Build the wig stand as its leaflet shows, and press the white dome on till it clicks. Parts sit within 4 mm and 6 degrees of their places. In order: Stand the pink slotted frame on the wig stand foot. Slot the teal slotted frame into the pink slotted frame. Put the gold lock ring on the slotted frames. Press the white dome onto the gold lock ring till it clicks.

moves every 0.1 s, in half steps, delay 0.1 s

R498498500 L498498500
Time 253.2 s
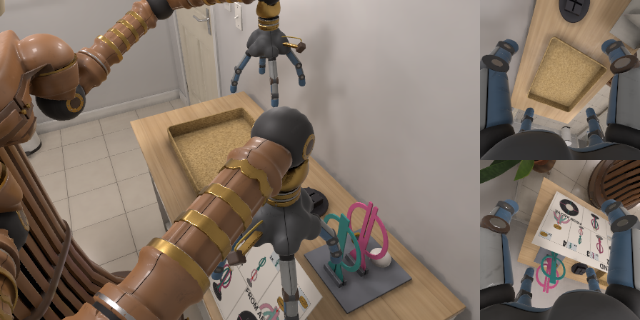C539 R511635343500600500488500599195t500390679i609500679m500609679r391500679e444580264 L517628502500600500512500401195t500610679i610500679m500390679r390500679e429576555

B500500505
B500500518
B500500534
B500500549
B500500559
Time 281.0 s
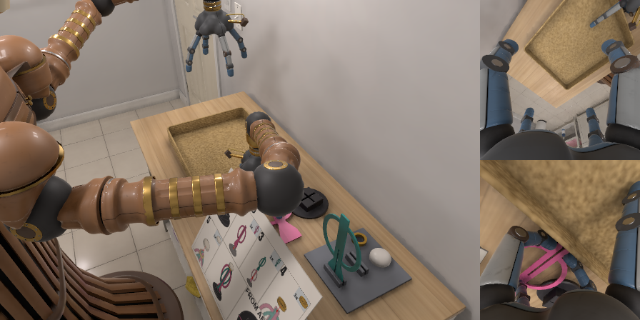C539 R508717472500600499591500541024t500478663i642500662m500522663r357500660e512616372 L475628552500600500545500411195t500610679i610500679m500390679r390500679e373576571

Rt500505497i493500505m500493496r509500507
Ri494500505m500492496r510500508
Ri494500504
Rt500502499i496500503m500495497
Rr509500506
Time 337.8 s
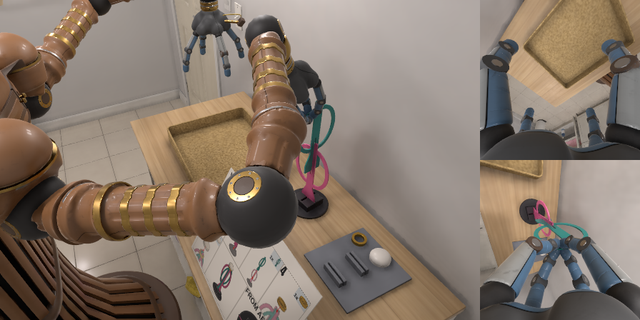C539 R541627451543586526589464473002t500489678i510499678m499512678r489501678e501585330 L472628552500600500546500411195t500610679i610500679m500390679r390500679e371575571

R496576499t498528479e509542499
R496574499t498528479
R499568497t498528479i462505468
R499554497t498528479
R498538499t498528479r540489467e505524504
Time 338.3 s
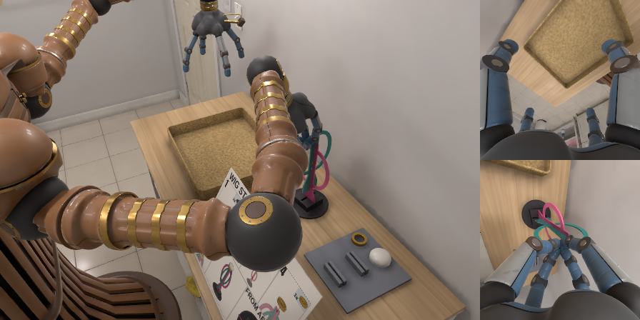C539 R541648451543586526589464473002t500489678i510499678m499512678r489501678e503596328 L472628552500600500546500411195t500610679i610500679m500390679r390500679e371575571

R496526499t498528479e503514503
R496522499t498528479e503514503
R497522497t498528479e502512505
R498520499t498528479e503514508
R498518499t498528479
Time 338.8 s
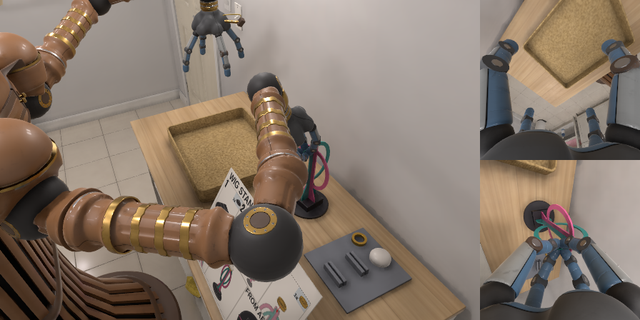C539 R541657451543587526589464473002t500489678i510499678m499512678r489501678e504600328 L472628552500600500546500411195t500610679i610500679m500390679r390500679e371575571

R498518499t498528479m504460466
R499512497t498528479
Rt498528480
Rt498528479
Rt498528479
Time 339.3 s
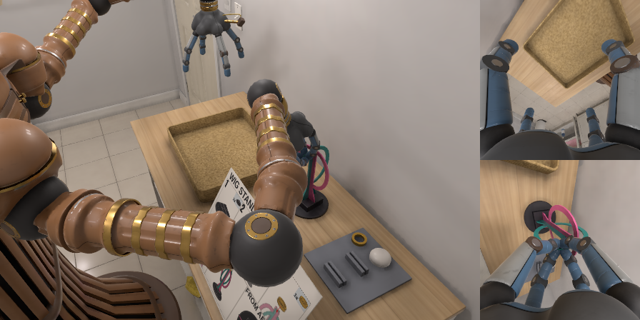C539 R541660451543586527589464473002t500490678i510499678m499512678r489501678e504603328 L472628552500600500546500411195t500610679i610500679m500390679r390500679e371575571

R498498499t498528479
Rt498528480r540488467
Rt498528479
R499500497t498528479
Rt498526482i465503473m503463471r539493469
Rt499512493i483503489m502482489r518496489
Rt500499500i500500501m500499500r500499500
Rt500498500i501501500m500501500r499499500
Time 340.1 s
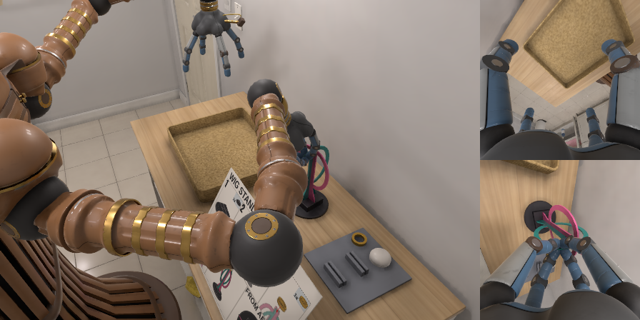C539 R541660451543586527589464473004t500489678i511499678m499512679r488502679e504603328 L472628552500600500546500411195t500610679i610500679m500390679r390500679e371575571

Rt500498499i502501499m501502499r498499499
Rt500498499i502501499m501502499r498499499
Rt500497499i504501499m501503499r497499499
Rt500492500i509501500m501508500r492499500
Rt500492501i510501501r491498501
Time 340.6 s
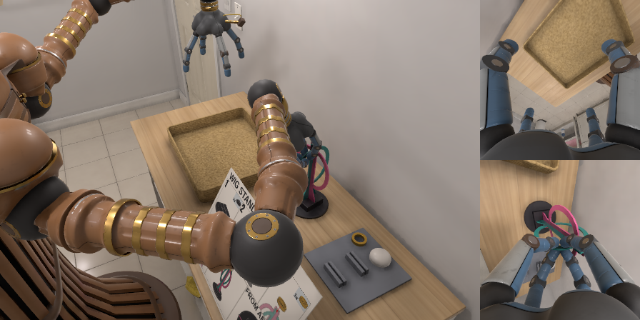C539 R541661451543586526589464473012t500484678i515499677m499516678r484501678e504603328 L472628552500600500546500411195t500610679i610500679m500390679r390500679e371575571

Rt500495501i506501501m501505501r494499501
Ri502500501r498499501
R493488495r501500500
R486472492t500498500i501500500m500501500r499500500
R481450488t500493500i507500500m500507500r493500500
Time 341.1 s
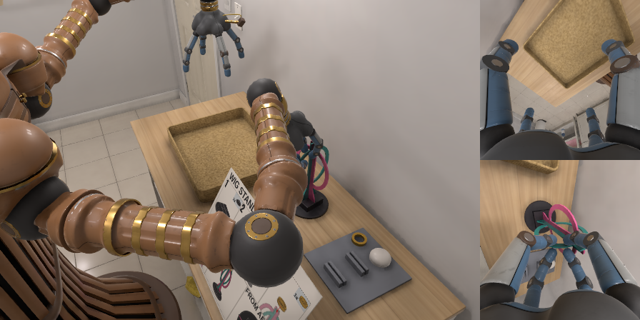C539 R540659450543586527589464473025t500478679i522500679m500522679r478500679e504603327 L472628552500600500546500411195t500610679i610500679m500390679r390500679e371575571

R480430486497498501500t500487500i513500500m500513500r487500500e493460495
R492430482496492500500t500487500i514500500m500514500r486500500e491458494
R512442481495484502500e492476488
R534464475492476503500r495500500e492492482
R546484464488470502500e493502480
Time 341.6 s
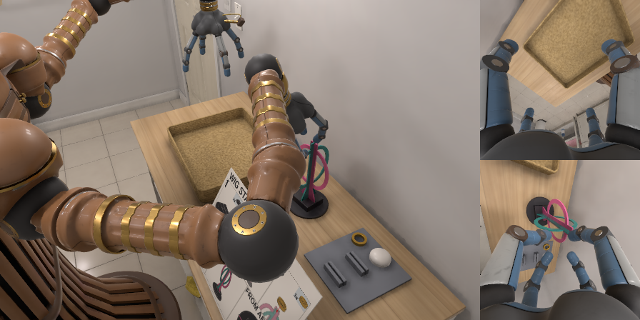C539 R539643446540588527592464483053t500463679i536500678m500536679r464500679e501594324 L472628552500600500546500411195t500610679i610500679m500390679r390500679e371575571

R550494461488466502500e495512481
R550498461488464502500e497516486
R550502461489464500500e499516491
R547504463489466500500e501516496
R546508464487466501500e504512506
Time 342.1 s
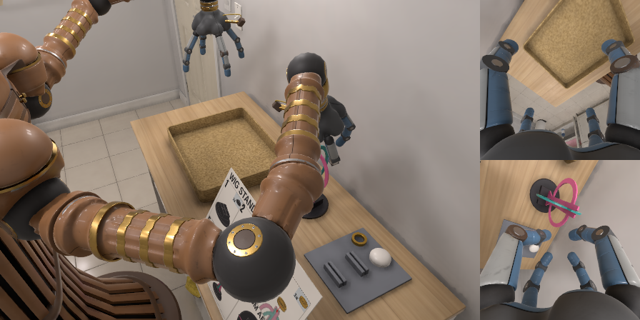C539 R553642436528591529592466518055t500463679i537500678m500537679r463500679e499596318 L472628552500600500546500411195t500610679i610500679m500390679r390500679e371575571

R546514466487466501500e506512511
R546518466487464501500
R544522466487464499500
R540526469489466500500
R538530470487466499500
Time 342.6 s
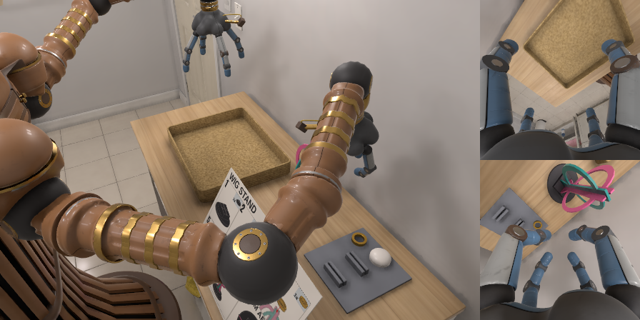C539 R566648426517595526580471552055t500463679i537500678m500537679r463500679e500600320 L472628552500600500546500411195t500610679i610500679m500390679r390500679e371575571

R534536473487466499500
R531542476487466501500e515512534
R530546479487466501500e513514533
R526546482487466499500e513518533
R519550484487466499500e514516536
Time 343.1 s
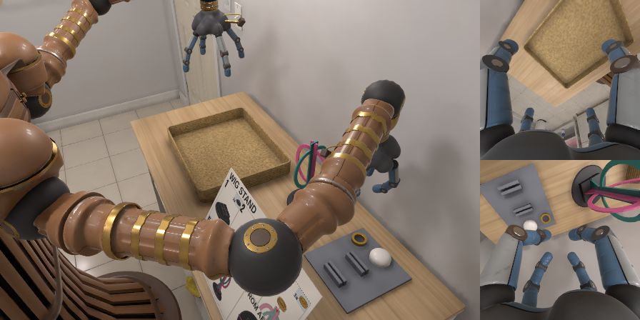C539 R576660419508598519558480579055t500463679i537500678m500537679r463500679e503605325 L472628552500600500546500411195t500610679i610500679m500390679r390500679e370575571

R517554485487466499500
R513554490487464499500
R510554491487466501500
R509558495487466501500
R506560496487466499500e511522539
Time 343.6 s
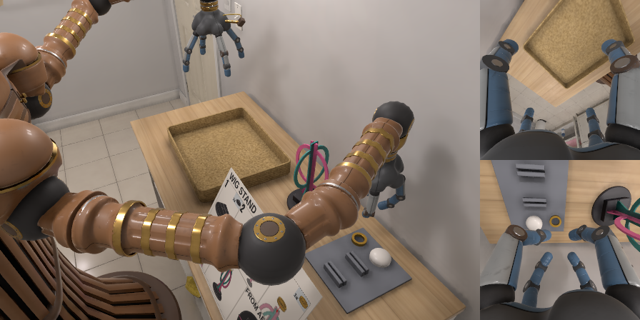C539 R580676415502600509527491596055t500463679i537500678m500537679r463500679e506610333 L472628552500600500546500411195t500610679i610500679m500390679r390500679e370575571

R501568496489468500500e509526536
R501580498489472500500e509534538
R498574499492482499500e504536527
R497550501496492499500e502530518
R498526499e500514511
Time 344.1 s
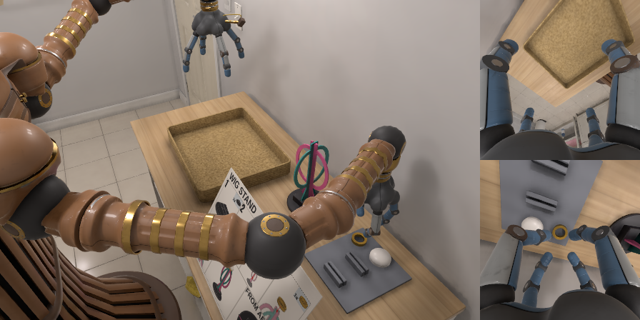C539 R581695415500600500502500600055t500463679i537500678m500537679r463500679e507618340 L472628552500600500546500411195t500610679i610500679m500390679r390500679e370575571

R496510499
R498502499
hold
hold
hold
hold
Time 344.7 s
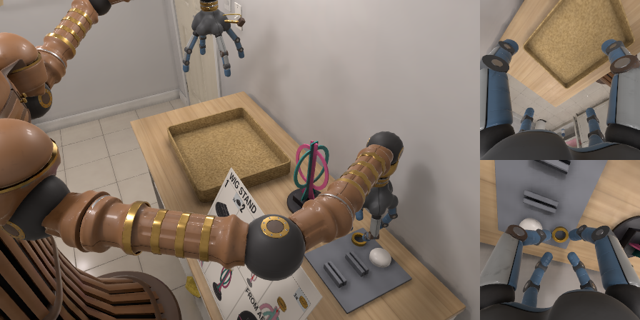C539 R581698415500600500502500600055t500463679i537500678m500537679r463500679e507620341 L472628552500600500546500411195t500610679i610500679m500390679r390500679e370575571

hold
hold
R497496501
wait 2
R498518499
R498536499
R496548499
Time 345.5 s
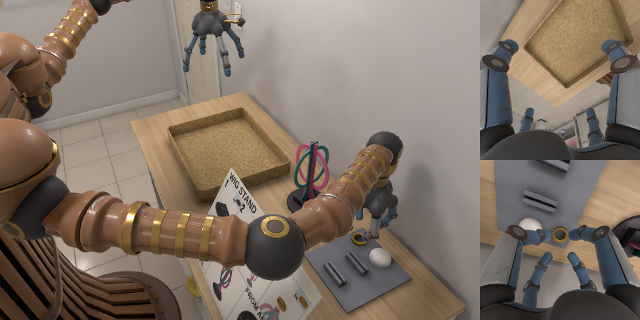C539 R581700415500600500502500600055t500463679i537500678m500537679r463500679e508621341 L472628552500600500546500411195t500610679i610500679m500390679r390500679e370575571

R498548499
R497538501
R497526501
R498512499
hold
